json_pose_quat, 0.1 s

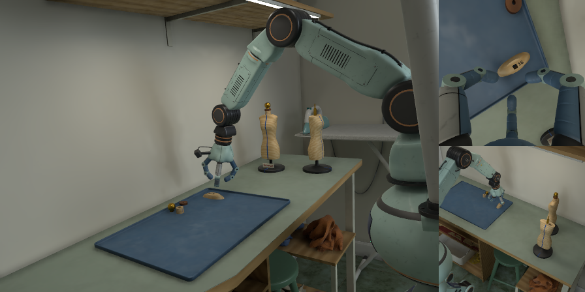R 589 -53 64, 25 0 -97, 49 -87 13, 49, tips 0 -33 133, 28 16 133, -28 16 133. Base. Camera -124 884 419, 58 -79 -19, -81 -58 -9
{"arm": {"position": [0.589, -0.053, 0.064], "rotation": [0.034, 0.958, 0.257, 0.120], "gripper": 0.049, "thumb": [0.000, -0.033, 0.133], "index": [0.028, 0.016, 0.133], "middle": [-0.028, 0.016, 0.133]}, "base": [0.000, 0.000, 0.000]}

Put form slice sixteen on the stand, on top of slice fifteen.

{"arm": {"position": [0.592, -0.053, 0.061], "rotation": [0.033, 0.959, 0.257, 0.117]}, "base": [0.002, 0.000, 0.000]}
